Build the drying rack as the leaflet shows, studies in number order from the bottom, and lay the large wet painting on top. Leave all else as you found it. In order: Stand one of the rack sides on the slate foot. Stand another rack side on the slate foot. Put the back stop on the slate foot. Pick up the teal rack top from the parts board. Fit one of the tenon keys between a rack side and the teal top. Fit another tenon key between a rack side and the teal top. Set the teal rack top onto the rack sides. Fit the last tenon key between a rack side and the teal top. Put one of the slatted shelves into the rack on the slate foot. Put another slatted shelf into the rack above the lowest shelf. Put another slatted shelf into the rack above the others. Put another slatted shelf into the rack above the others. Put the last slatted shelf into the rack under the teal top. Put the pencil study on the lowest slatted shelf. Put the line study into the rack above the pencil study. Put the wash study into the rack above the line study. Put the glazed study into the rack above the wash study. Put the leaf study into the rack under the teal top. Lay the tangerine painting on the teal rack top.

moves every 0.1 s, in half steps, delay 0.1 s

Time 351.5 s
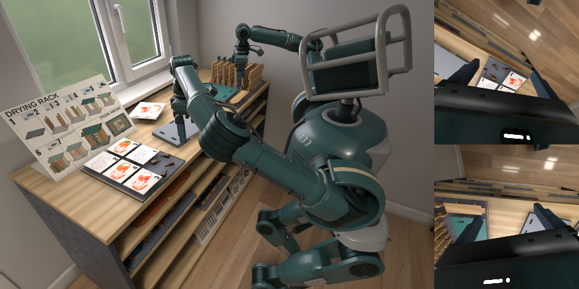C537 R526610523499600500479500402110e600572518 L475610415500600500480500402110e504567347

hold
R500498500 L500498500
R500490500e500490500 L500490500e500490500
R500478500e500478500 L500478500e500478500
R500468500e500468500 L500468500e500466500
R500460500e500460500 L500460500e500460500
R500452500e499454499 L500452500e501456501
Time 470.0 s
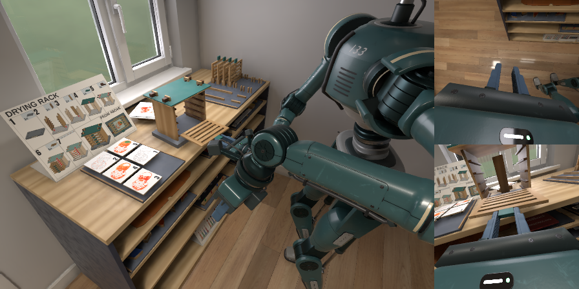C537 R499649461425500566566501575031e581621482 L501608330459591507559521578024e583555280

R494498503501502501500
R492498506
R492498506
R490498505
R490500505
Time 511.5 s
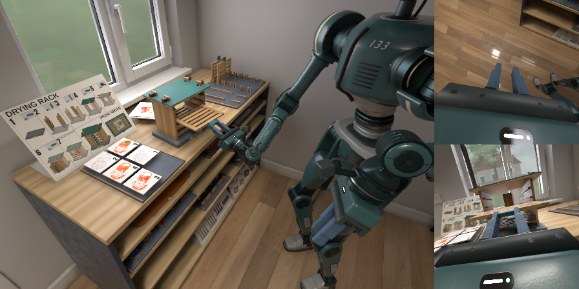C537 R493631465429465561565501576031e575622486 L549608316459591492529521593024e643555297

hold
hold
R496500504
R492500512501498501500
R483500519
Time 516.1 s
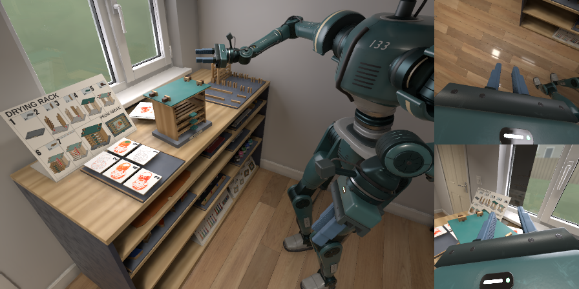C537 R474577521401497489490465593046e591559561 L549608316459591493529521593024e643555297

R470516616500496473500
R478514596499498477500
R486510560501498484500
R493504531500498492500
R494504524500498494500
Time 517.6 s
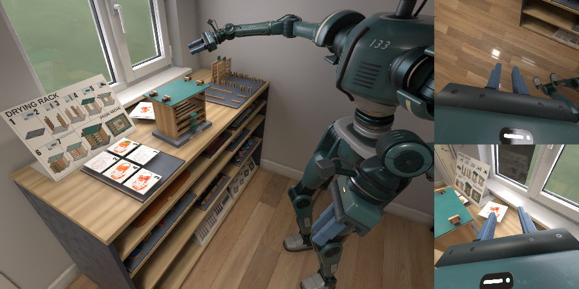C537 R463583564407533482472472592046e588558560 L549608316459591492529521593024e643554297

R533540573484528461500
R550550558482538457500
R559552551482544454500
R562552545482544454500
R562550542485544454500
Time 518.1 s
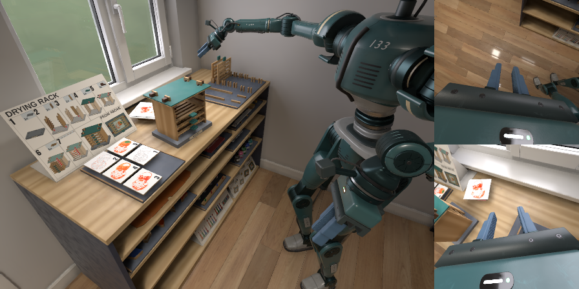C537 R474596584426567499495496600046e585557560 L549608316459591492529521593024e643555297

R563548541488542454500
R555542534489536458500
R548536527493530464500
R538530521494522471500
R529520516496516478500
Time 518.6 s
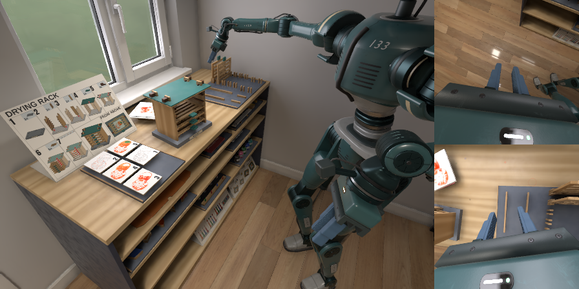C537 R489608594458590511528502596046e582558558 L549608316459591492529521593024e643555297

R519512509498510485500
R510508504500506492500
R503504503
hold
hold
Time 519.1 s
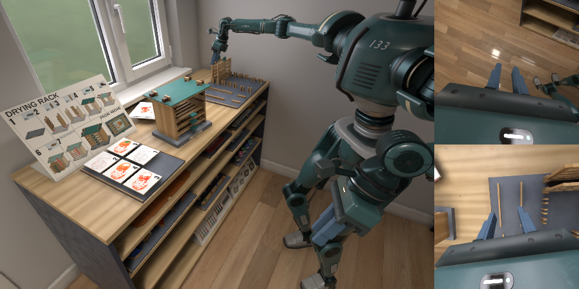C537 R492610595467594512535500594046e578558557 L549608316459591492529521593024e643555297

R500500500500500500500
B501498499
B502493495
B504486490
B506480486
B507474482
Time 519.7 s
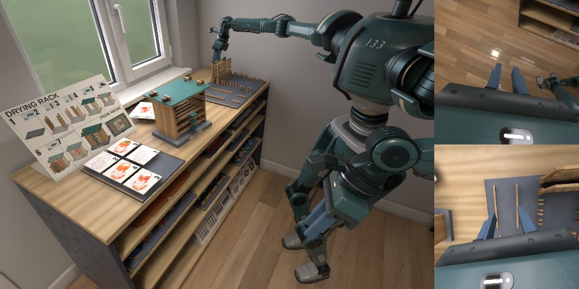C537 R494610602468594513537500593046e579558560 L545608321459591493531521593024e640555300

B508470479
R500500500 B509467477
B510466476
B510466476
B509467477
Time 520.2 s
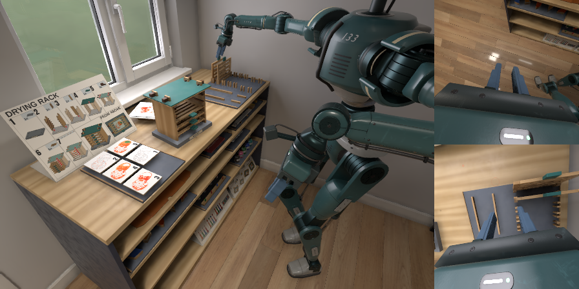C537 R501610629469594515544500590046e582558579 L529608345459591497539521590024e622555315

B508470479
B507474481
B506480485
B504486490
B502492495
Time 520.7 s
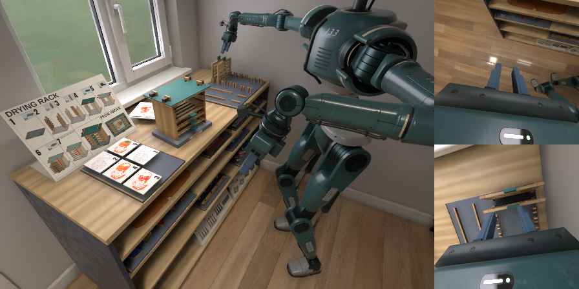C537 R509610651470594517551500586046e587558597 L517608366459591499545521587024e607555330

hold
hold
hold
hold
hold
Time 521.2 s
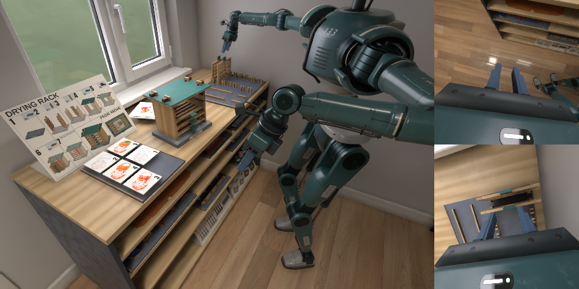C537 R510610652470594517551500586046e587558599 L517608367459591500545521587024e605555332

R499506501
R497512503499500499500
R495522506498500496500
R492532509498500496500
R492538509498500496500
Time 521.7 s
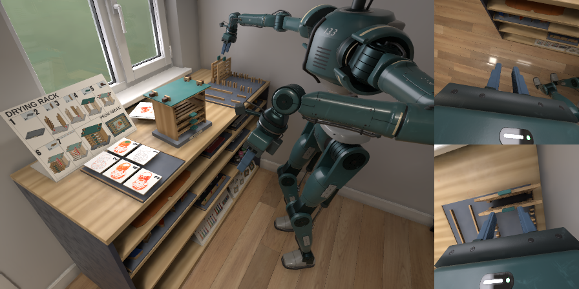C537 R509613653471594517551500586046e585559599 L517608367459591500545521587024e605555332

R493540507
R496534504499500499500
R499528504
R499520501
R500512500
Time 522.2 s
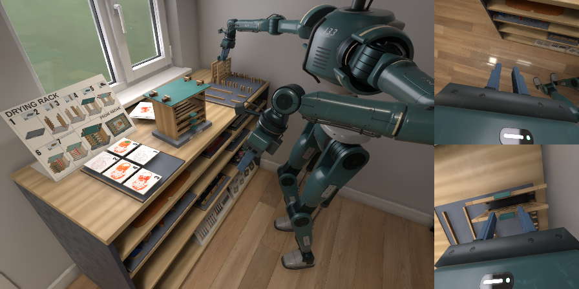C537 R508623655473595515551501586046e577563595 L516608367459591500545521587024e605555332

R500506500
hold
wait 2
R499500499500500500460
R500500500500500500460
R500500500500500500460
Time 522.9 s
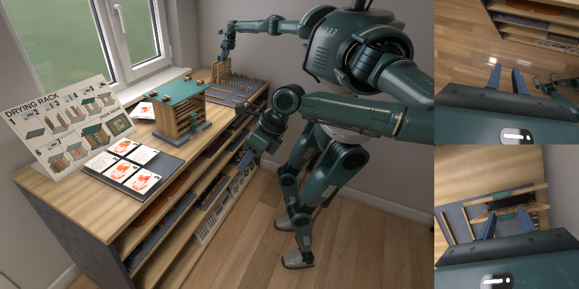C537 R508624655473595515551500586045e576564595 L517608367459591500545521587024e605555332

R500500500500500500464
hold
hold
R500496500
R500488500
R503474500
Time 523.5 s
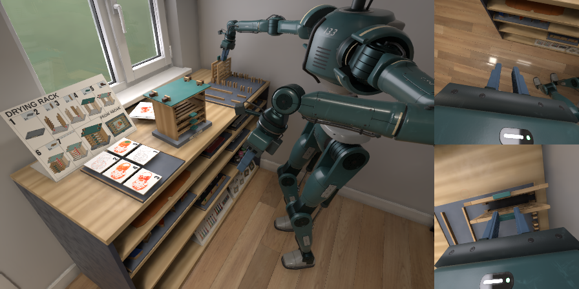C537 R508624655473595515551500586031e576564595 L516608367459591500545521587024e605555332

R506458500
R516450501
R530450500
R544460499
R547474499
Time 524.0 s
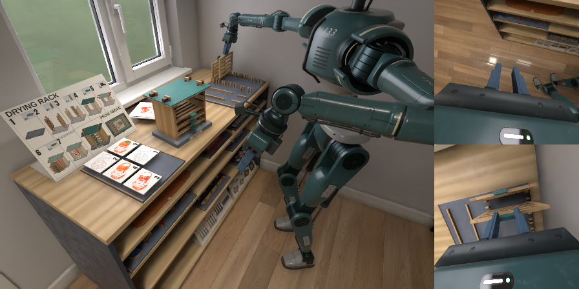C537 R511614655473595516551500586031e583560598 L516608367459591500545521587024e605555332

R542490498
R530496497
R515498498
R506500500
hold
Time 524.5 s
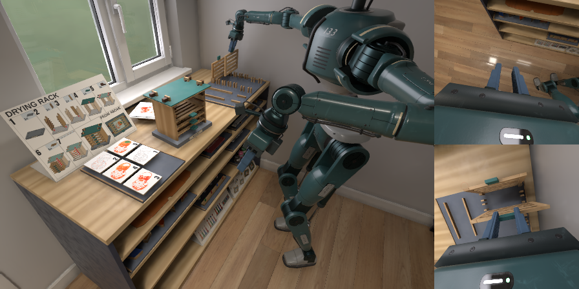C537 R520610655473595515551500586031e595557601 L517608367459591500545521587024e605555332

hold
hold
B499502503
B496507513
B491515526
B486522539
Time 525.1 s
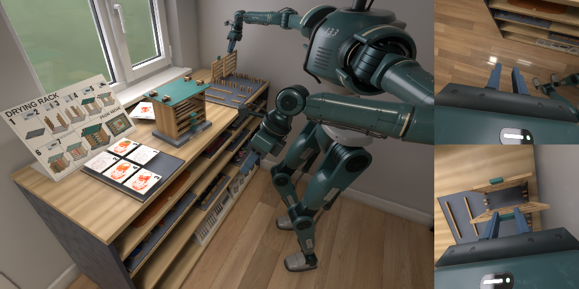C537 R518611653473595515550501587031e593557600 L518608365459591499544521587024e608555331

B483527549
B481530556
B480531559
B480531558
B481529553
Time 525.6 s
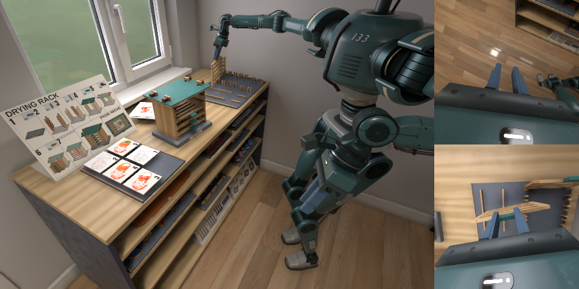C537 R493610612471595509531500595031e579557579 L552608331460591491525521594024e643555317

B484525546
B488519535
B493511521
B497504509
hold
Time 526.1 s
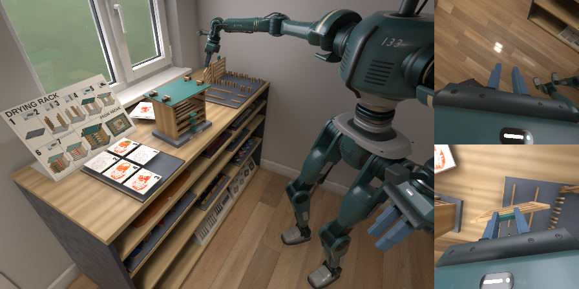C537 R482610585470595506518500598031e571557560 L578608313461591486513521597024e673555311

hold
hold
hold
hold
hold
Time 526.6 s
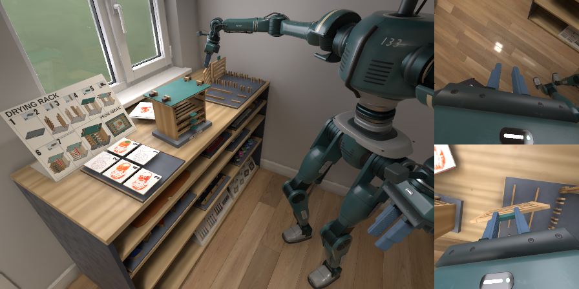C537 R482610585470595505518500598031e570557560 L578608313461591485513521597024e673555311

R501500499
R511496491
R523494480
R541490464
R557486446
R576482431
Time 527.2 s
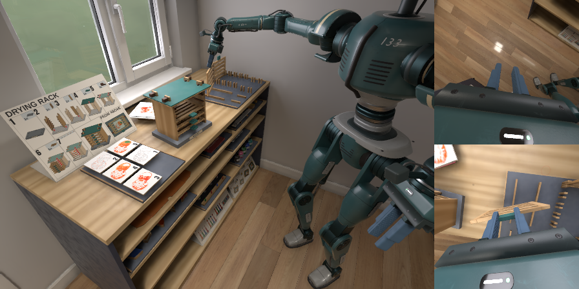C537 R487609580469595506518500598031e577554563 L578608313461591485513521597024e673555311

R583480424
R584480417497498500500
R575482411494494503500e573470509
R559484405489486509500e565480505
R540482396484476515500e554490503
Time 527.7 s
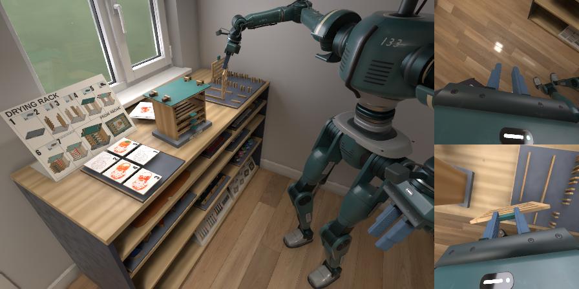C537 R507604560468595504516501599031e599544568 L578608313461591485513521597024e673555311

R520484389477466522500e544500502
R507484379473458530500
R498484377472454531500
R497480376472452531500
R498480374473450532500
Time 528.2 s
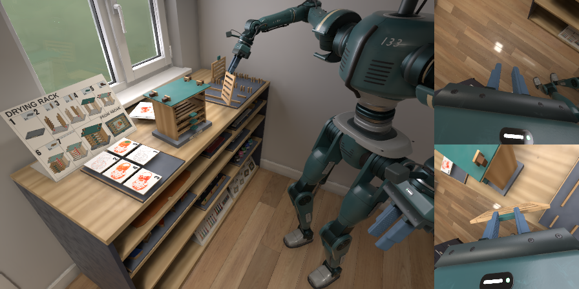C537 R513600530452583473482521596031e610543569 L578608313461591485513521597024e673555311

R501480371473448535500e486534504
R501480374475448534500e470542503
R502480372475448534500
R505480372476446532500
R505480375476446532500
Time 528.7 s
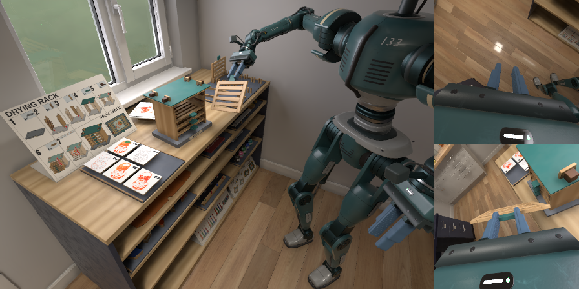C537 R514595493455555429430528566031e604552570 L578608313461591485513521597024e673555311

R507480376476446532500
R507482379479448532500
R502488388483460528500
R496494397487474523500
R483504414494498516500
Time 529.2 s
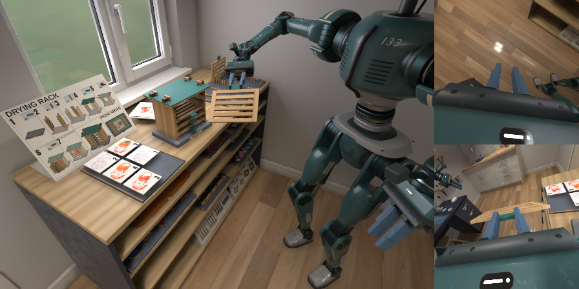C537 R516591461480530407404513525031e580555564 L578608313461591485513521597024e673555311

R473514432496518510500
R475514459497522503500
R482512478497520500500
R485508487499518501500
R488508486500516500500
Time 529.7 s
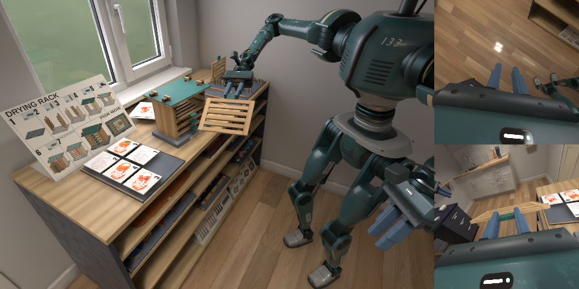C537 R510594447466526410408509537031e567556558 L578608313461591485513521597024e673555311

R487506488499516499500
R487508488499516499500
R488510486497516500500e500552492
R484508482496520502500e501568487
R479512481494524500500e501576482
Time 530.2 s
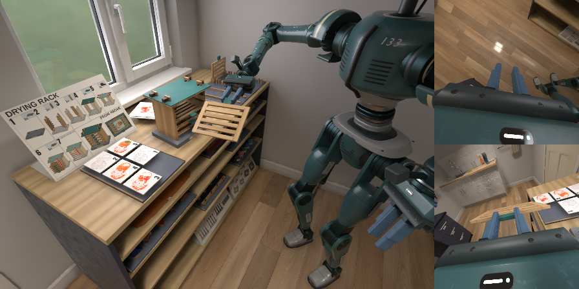C537 R507597444453526416414509551031e566564556 L578608313461591485513521597024e673555311

R475510480493526502500
R475510480492528503500
R470514470487534505500
R461520459480544507500
R455524454474550508500
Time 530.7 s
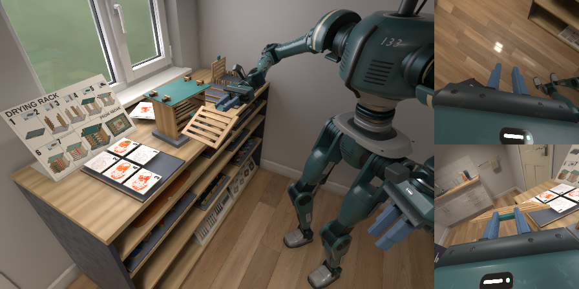C537 R501600438433519428429512569031e565586547 L578608313461591485513521597024e673555311

R455524454468548511500
R461526465471548517500
R471528479481548518500
R486528501494546516500
R497526524506548517500
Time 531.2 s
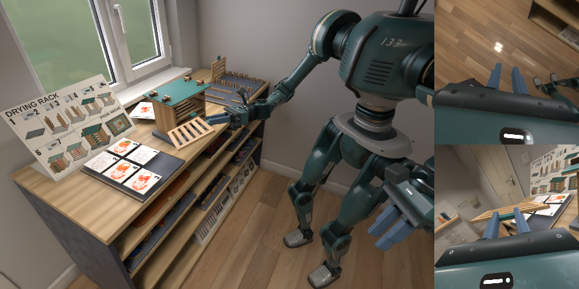C537 R490607429407496463464525590031e577621514 L578608313461591485513521597024e673555311

R504528544516552515500
R510528555522554512500
R514526562525554512500
R516524563522556512500
R516524560518554513500
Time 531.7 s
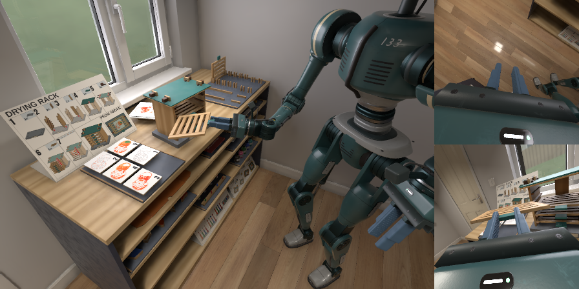C537 R491615442401486510509509599031e587628499 L578608313461591485513521597024e673555311

R516522557516554515500
R517520553515548513500
R516516545511542512500
R513514536506534511500
R510510528503526508500
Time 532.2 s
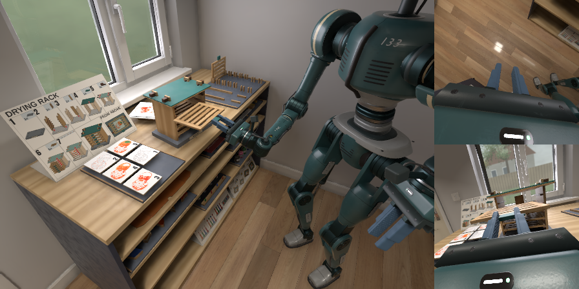C537 R496621457421469552555500583031e587628488 L578608313461591485513521597024e673555311

R507508520503520506500
R505506513503512503500
R502502507501506501500
hold
hold
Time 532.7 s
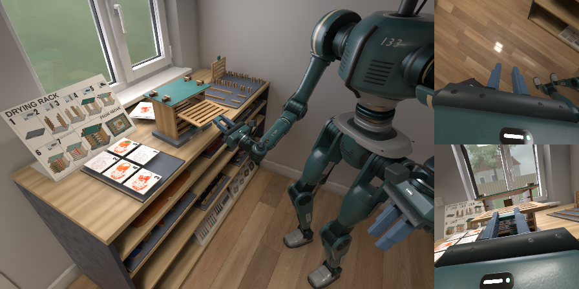C537 R498623461429466562566500575031e585627483 L578608313461591485513521597024e673555311

hold
R499500501501500501500
R494502503
R493502505
R492500506501500501500
R490500505
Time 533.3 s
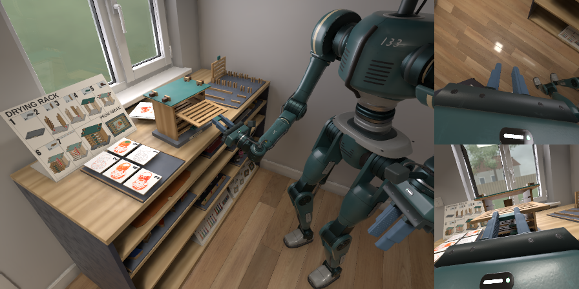C537 R497623462430465562566500575031e584627483 L578608313461591485513521597024e673555311

R489498503
R489498503
R489498506
R490500508
R493500507
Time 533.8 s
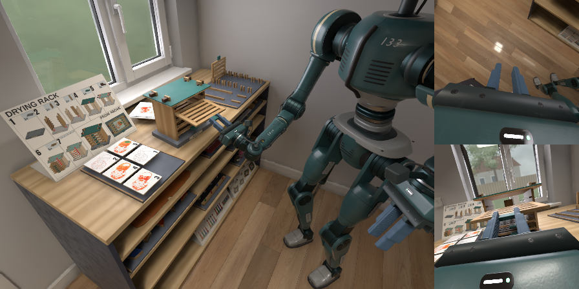C537 R494623463430464562566500575031e582626483 L578608313461591485513521597024e673555311

R495500509503498500500
R496498510503496500500
R498500509500496500500
R499500507
hold
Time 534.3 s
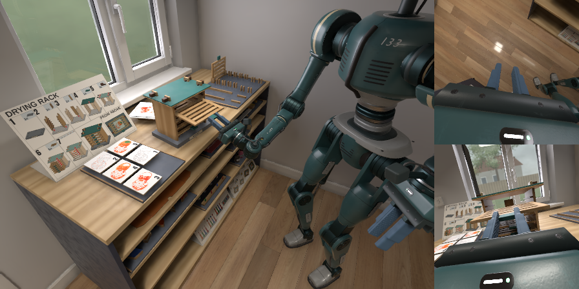C537 R493623466428464560564500577031e582626486 L578608313461591485513521597024e673555311

R500498503501498501500
R500498500
hold
R500500500
R496500504
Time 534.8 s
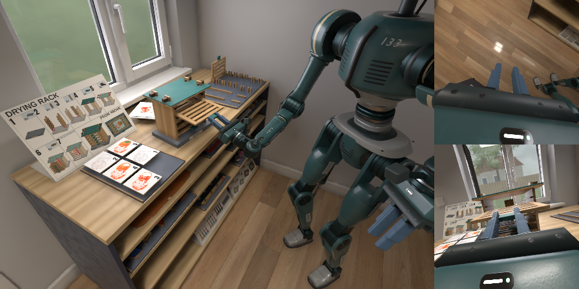C537 R492623466428464559564500577031e583626487 L578608313461591485513521597024e673555311

R491500510500498500500
R483500519
R472500528500498500500
R459500536501498501500
R452500541
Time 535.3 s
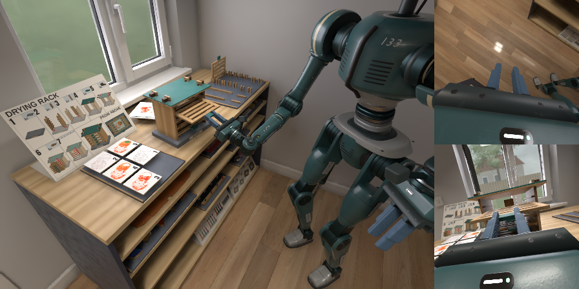C537 R488623471427464558562499578031e581626489 L578608313461591485513521597024e673555311

R450502541500498500500
R450502541
R452504538
R458506532
R466508526
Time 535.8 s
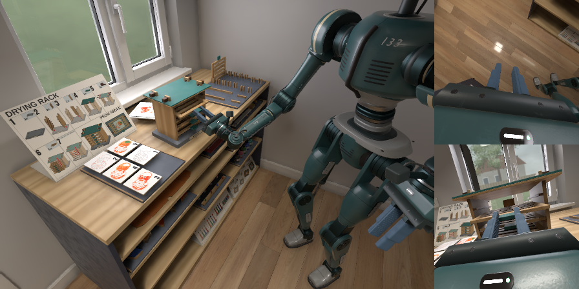C537 R475623481427463557561501579031e573623493 L578608313461591485513521597024e673555311

R474510520
R482512514
R488512511
hold
hold
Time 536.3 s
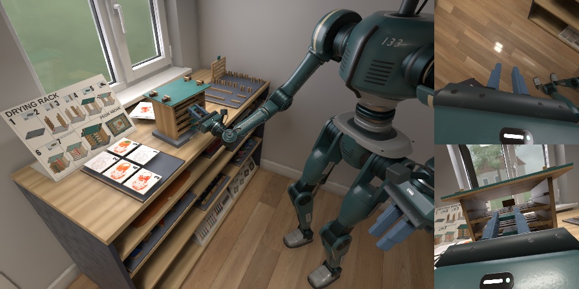C537 R470623485427462557562501579031e569620493 L578608313461591486513521597024e673555311

hold
R497502500500500500500
hold
hold
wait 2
R500500500500500500500
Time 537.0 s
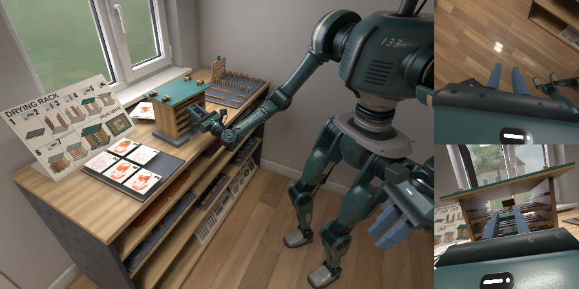C537 R469623485427462557562501579031e569620493 L578608313461591485513521597024e673555311

hold
hold
hold
R500500500500500500515
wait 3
R501502499
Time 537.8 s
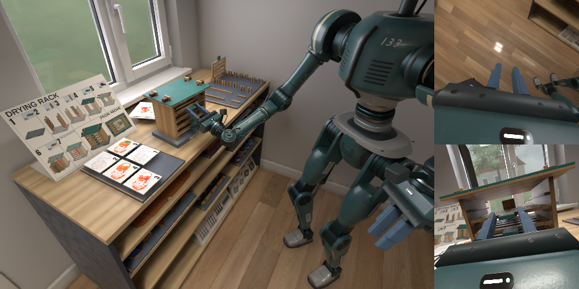C537 R469623485427462557562501579046e569620493 L578608313461591485513521597024e673555311

R508512494500500497500
R516520488500500494500
R527520479498500496500
R534516477499498499500
R540516485501494496500
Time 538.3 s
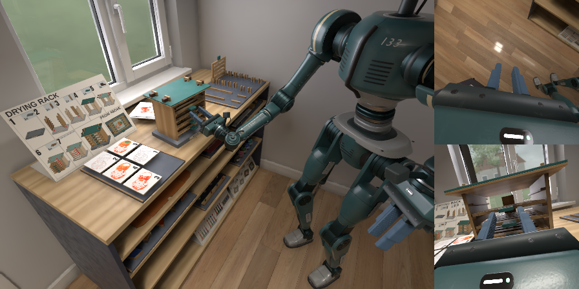C537 R474626482426464557562500579046e571622492 L578608313461591485513521597024e673555311

R544514505502488491500
R546510533504480487500
R544504556506470481500
R549500577507460477500
R552498585505456477500
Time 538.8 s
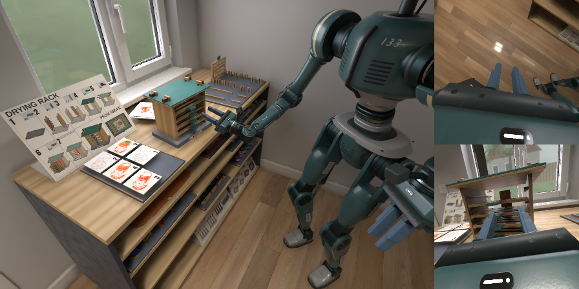C537 R485629489413473541545490589046e586626510 L578608313461591486513521597024e673555311

R554496587502454477500
R548496584499454477500
R528496579496460478500
R499498575492468476500
R464498570486476474500
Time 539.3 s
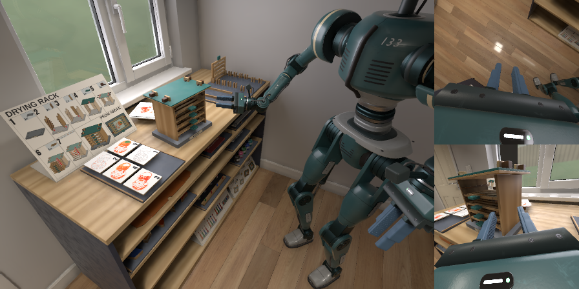C537 R496628510401491505506484599046e600601553 L578608313461591486513521597024e673555311

R435498565480484471500
R414498562479492470500
R405498560480496468500
R401496559480496468500
R408498554480496471500
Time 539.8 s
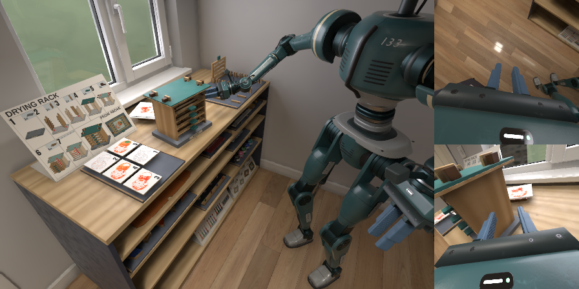C537 R479628527402517489490502599046e590580563 L578608313461591485513521597024e673555311

R423498546483496474500
R439500537488496478500
R445498534488498481500
R446500532489498482500
R445496534489498482500
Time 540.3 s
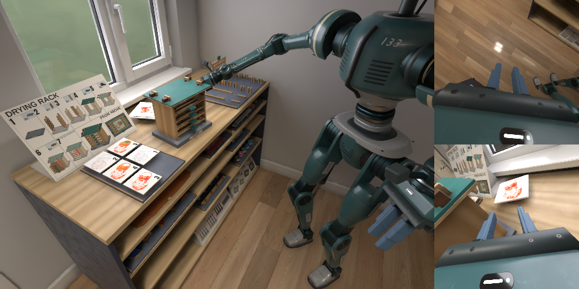C537 R459627538409537482489520597046e577577559 L578608313461591485513521597024e673555311

R445498534491498481500e445502466
R448494537492498479500
R455492543493498475500
R470482551497500470500
R505474554505502467500
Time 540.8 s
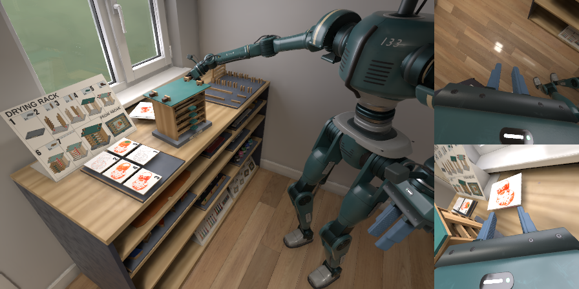C537 R444625550419554475492531595046e561577549 L578608313461591485513521597024e673555311

R540466560517504467500
R567462566524504468500
R579462561527504470500
R578464554527502473500
R567466545524498476500
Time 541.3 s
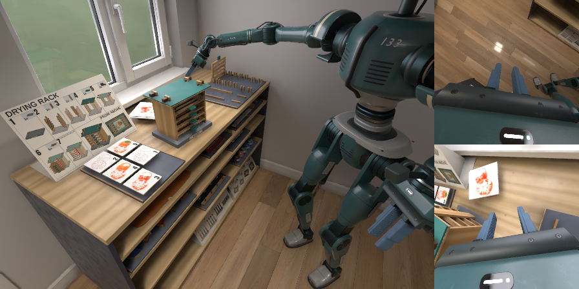C537 R458616566438578491503514599046e563564554 L578608313461591485513521597024e673555311

R553472534517496481500
R538480524512496487500
R526488516508498491500
R513492509504498496500
R504496504
